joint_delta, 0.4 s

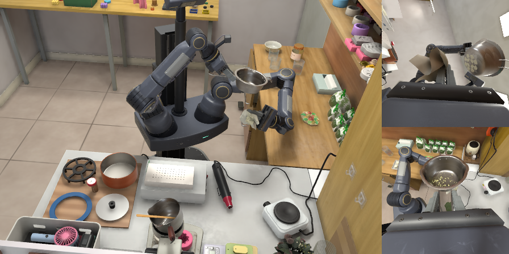R joints 7 44 109 73 125 -94 5, 359 52 441, 18 65 -74, 97 -26 1, 33. L joints 64 62 71 104 43 74 142, 409 141 260, -13 -85 50, -13 52 84, 2. Torso joints 361. Base. Camera 1347 -624 1165, -68 35 -65, 43 90 3

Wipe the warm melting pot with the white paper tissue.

R505530522472536480463488 L448514497449472549512503
